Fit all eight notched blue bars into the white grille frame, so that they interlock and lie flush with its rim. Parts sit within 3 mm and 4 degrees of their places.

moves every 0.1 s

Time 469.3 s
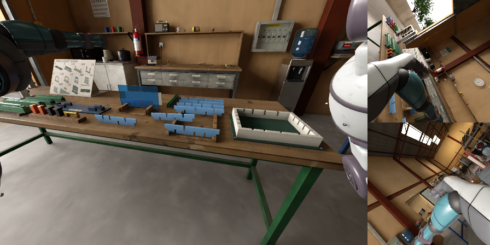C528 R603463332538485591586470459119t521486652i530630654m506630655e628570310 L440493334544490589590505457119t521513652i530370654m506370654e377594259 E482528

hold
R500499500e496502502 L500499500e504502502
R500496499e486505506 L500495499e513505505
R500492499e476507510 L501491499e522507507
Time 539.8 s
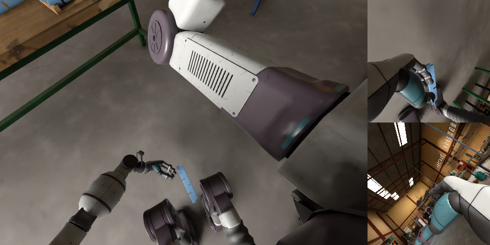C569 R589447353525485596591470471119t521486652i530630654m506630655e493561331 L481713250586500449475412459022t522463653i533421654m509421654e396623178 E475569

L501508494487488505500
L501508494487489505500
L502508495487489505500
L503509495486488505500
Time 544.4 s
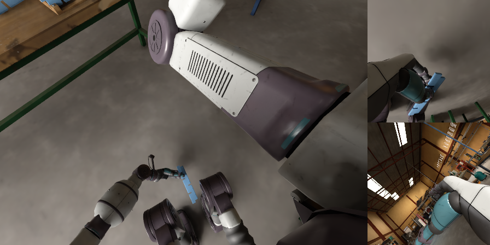C569 R589447353525485596591470471119t521486652i530630654m506630655e493561331 L496728250599500487500400499001t522453653i534432655m509432654e405628174 E475569

L499499500
L499498501
L499496502
L499493503
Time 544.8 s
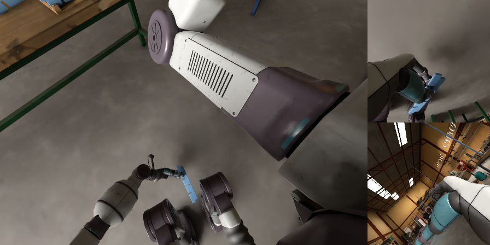C569 R589447353525485596591470471119t521486652i530630654m506630655e493561331 L495727251599500487500400499001t521453653i534433655m509432655e404628174 E475569

L498491505
L497491506
L496493507
L497494506
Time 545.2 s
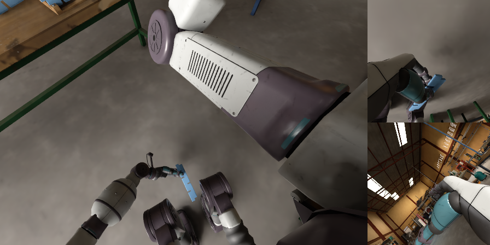C569 R589447353525485596591470471119t521486652i530630654m506630655e493561331 L494724253599501487500400499001t521453653i534433655m509431655e403627174 E475569

L499496504
L500498502
hold
hold
Lt503483495m500509496
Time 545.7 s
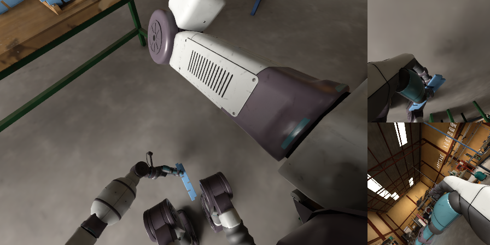C569 R589447353525485596591470471119t521486652i530630654m506630655e493561331 L494723254599500487500400499001t521453653i534433655m509431655e402627175 E475569

L497500505
L493499514
L487497526
L482495536
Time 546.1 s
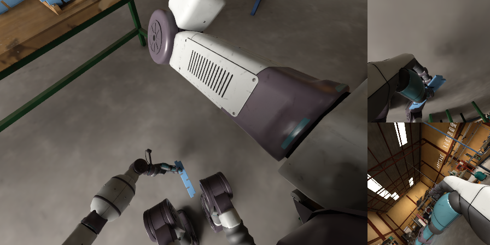C569 R589447353525485596591470471119t521486652i530630654m506630655e493561331 L491722259599500488500400499001t521453654i534433655m510431655e402627178 E475569

L479493540500501501500
L478489543e493498531
L479487539503504503500
L482485533506508505500
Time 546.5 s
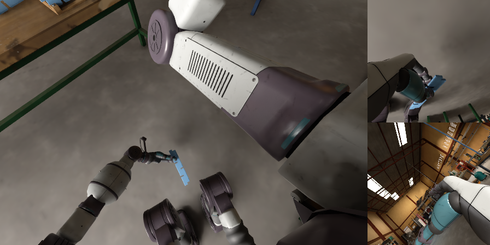C569 R589447353525485596591470471119t521486652i530630654m506630655e493561331 L482718276599502485502400497001t521453654i534433655m510431655e400627190 E475569

L486485528509511507500
L487483526509512508500
L487482524510512508500
L487480522510512508500
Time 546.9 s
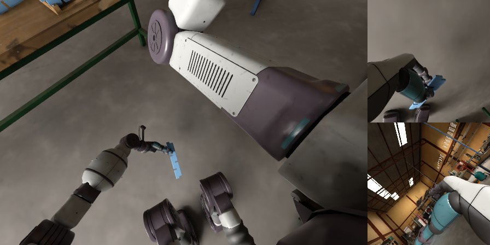C569 R589447353525485596591470471119t521486652i530630654m506630655e493561331 L476712286594516471511402483001t521453654i534433655m510431655e395623200 E475569

L488479521509512508500
L489478521509512508500
L490477519510512508500t504483494m498509495e486486519
L490476517510512508500
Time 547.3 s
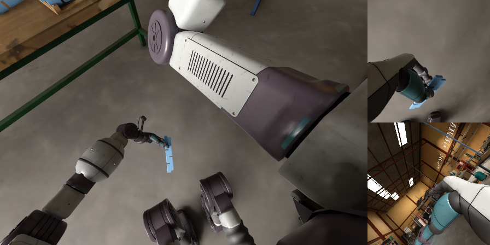C569 R589447353525485596591470471119t521486652i530630654m506630655e493561331 L472705293587530460518406470001t521453654i534433655m510431655e390619207 E475569

L491474516509512508500
L491473514509512508500
L491472514509512508500
L491471513509512508500
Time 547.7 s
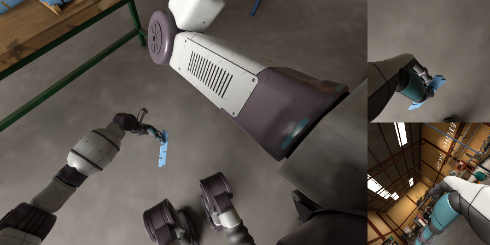C569 R589448354525485596591470471119t521486652i530630654m506630655e493562331 L467696299575546451522414454001t521453653i534433655m509431654e384613213 E475569

L493470512509512508500
L494469510510513508500
L494469509510513507500e486484511
L493468508509512507500e486483511
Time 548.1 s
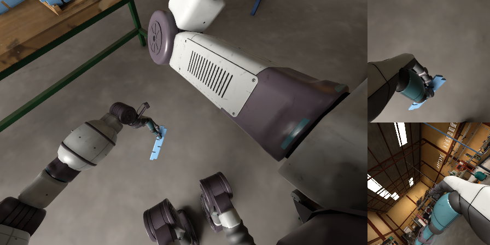C569 R589447354525485596591470471119t521486652i530630654m506630655e493562331 L463682304557563447522426436001t521453653i534433655m509431654e379608217 E475569

L493466507509512508500e487484510
L495465506509512508500e488485510
L495465505509512508500e488484509
L494465505509512508500e489483509
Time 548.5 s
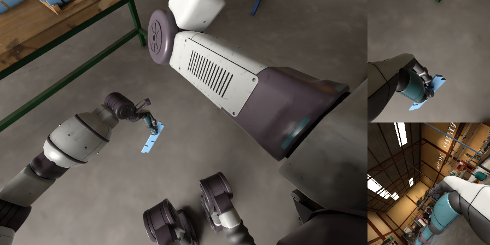C569 R589447353525485596591470471119t521486652i530630654m506630655e493561331 L460669306540576449518438423001t521453653i534433655m509431654e374601221 E475569

L495464503509512508500e489483508
L496463502509512508500e489484508
L496462502509512508500e489483508
L496462502509512508500e490483508
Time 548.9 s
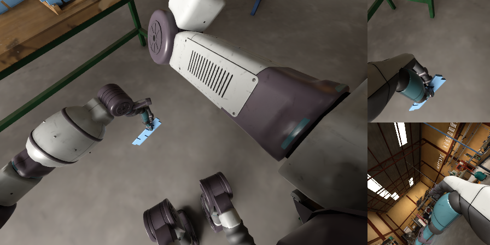C569 R589447353525485596591470471119t521486652i530630654m506630655e493561331 L457654307522586455511452413001t521453653i534433655m509431654e369594224 E475569

L496462501509512508500e490482508
L497461499509512508500e490482508
L497460499509512508500e490481508
L497460498509512508500
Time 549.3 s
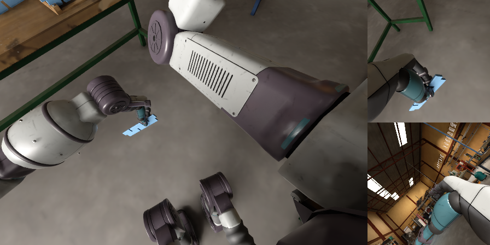C569 R589447354525485596591470471119t521486652i530630654m506630655e493562331 L455638308504594465501465406001t521453653i534433655m509431654e365587226 E475569

L496460498509512508500
L497460498509512508500
L497459498509512508500e491479508
L497458497509512508500e490477508
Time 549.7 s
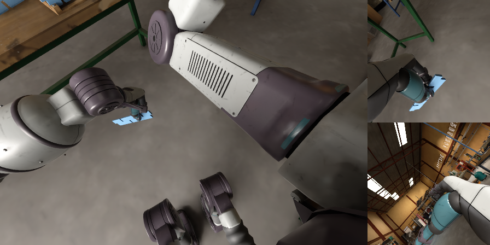C569 R589447353525485596591470471119t521486652i530630654m506630655e493562331 L453622307489597479487478403001t521453653i534433655m509431654e361579229 E475569

L496458496508512508500e490477507
L497459496508512508500e492478506
L497462497506509506500e493480506
L497467498503504503500e495483506
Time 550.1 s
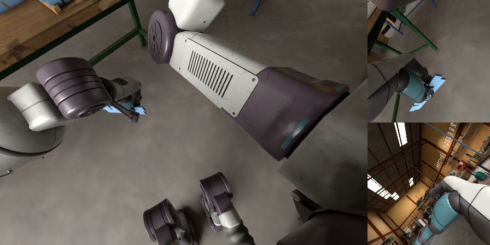C569 R589447354525485596591470471119t521486652i530630654m506630655e493561331 L451607307477597493475487404001t522453653i534433655m509431654e358570231 E475569

L498478499501501501500e497488506
L499489500
hold
hold
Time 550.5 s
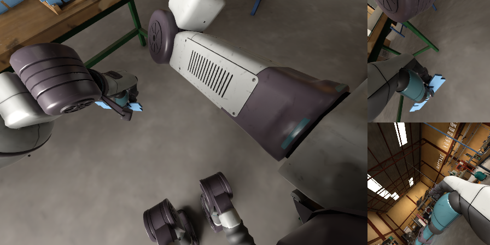C569 R589447353525485596591470471119t521486652i530630654m506630655e493561331 L451599306475597495473488404001t522453653i534433655m509431654e356567232 E475569

hold
R500499500 L500499500
R500496499e509501503 L500496500e503503499
R501492499e517501505 L500492500500500501500e506503497
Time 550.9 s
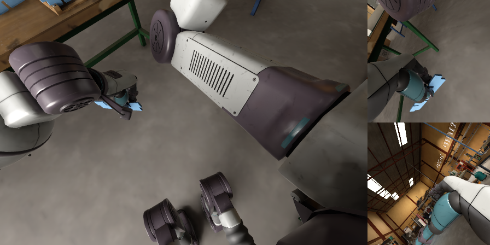C569 R588447353525485596591470471119t521486652i530630654m506630655e494562332 L450599306475597495473488404001t522453653i534433655m509431654e357568232 E475569

R502488498e521499504 L501488500e507500496
R501485499e520496501 L501484500e507494495
R500482498e520492499 L501481499e506489493
R500478499e520489498 L500478500e507485492
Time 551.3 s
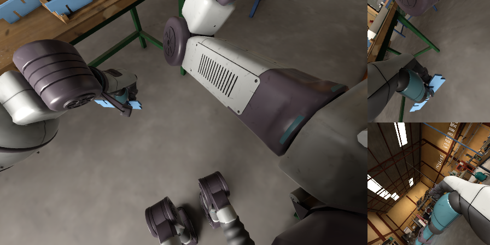C569 R588448355526485595591470471119t521486652i530630654m506630655e501567335 L450600308475597495473488404001t522453653i534433655m509431654e359573232 E475569

R501475499e520485498 L500474500501500501500e507482492
R501472499e519481498 L500472500e507481493
R500471500e518479499 L500470500e506479494
R500473500501500500500e517481498 L500473500e505479495
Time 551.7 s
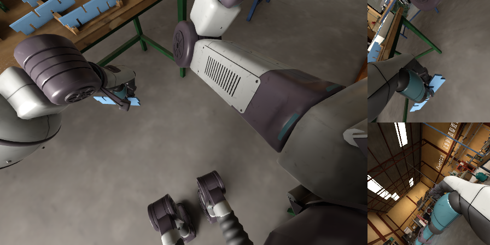C569 R586448358525485595591470471119t521486652i530630654m506630655e507571337 L448600312474596495473488404001t522453653i534433655m509431654e360576233 E475569

R500478500e514485496 L501478500e505480494
R500480500e512485495 L501480500e505481494
R500479500e512483496 L500478500e504480494
R500479500e512483496 L500479500e504481494
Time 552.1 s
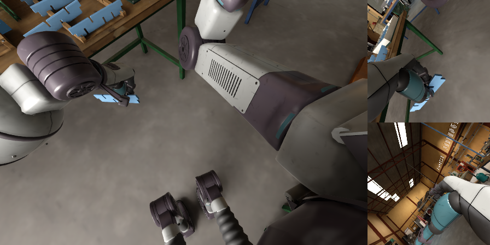C569 R585449361526484595591470470119t521486652i530630654m506630655e511576339 L446601315474597495473488404001t522453653i534433655m509431654e360580234 E475569

R500479500e512483496 L500479500e504481495
R500480500e512483496 L500479500e504481495
R500480500e512483496 L500479500e504481495
R500480500e511483496 L500479501e503480495
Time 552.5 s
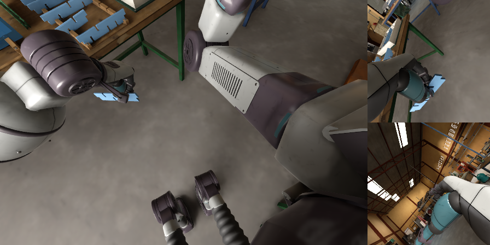C569 R584451364526484595591470470119t521486652i530630654m506630655e515579340 L445603318474596495473488404001t522453653i534433655m509431654e360582235 E475569

R500478500e511481498 L500478501e503480496
R500478500e512481498 L500478500500500500500e503481496
R500479500e512482498 L500479500e503481496
R500480500e511482498 L500479500e503481496
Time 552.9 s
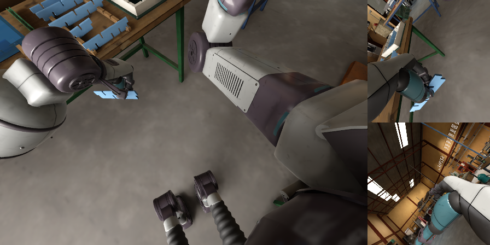C569 R582451366526484595591470470119t521486652i530630654m506630655e518581341 L444603321474597495473488404001t522453653i534433655m509431654e361583235 E475569

R500480501e510482498 L500480500e503481497
R500478501e511480500 L500478500e503481498
R500478500e512480500 L500477500e503481498
R500479500e512481499 L500478500e503481498
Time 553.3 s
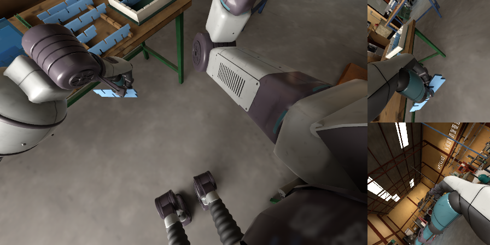C569 R581451369526484595591470470119t521486652i530630654m506630655e522582343 L443603322474597495473488404001t522453653i534433655m509431654e361584236 E475569

R500479500e511480500 L500478500e503481498
R500479500e511480500 L500478500e503482499
R500480500e511481500 L500479500e503482498
R500479500e512480500 L501479500e503482498
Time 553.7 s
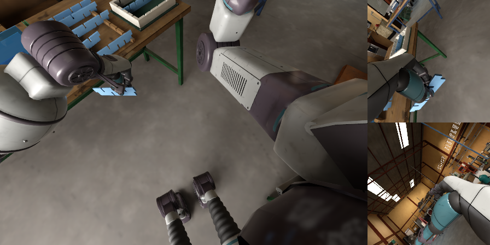C569 R581451370526484595591470470119t521486652i530630654m506630655e526582344 L442603324474597495473488404001t522453653i534433655m509431654e361584237 E475569

R500478500e512479500 L501478500e503481499
R500479499e512480500 L500479500e503481498
R500480500e512481499 L500480500e502481498
R500479500e513479500 L500478500e503481498
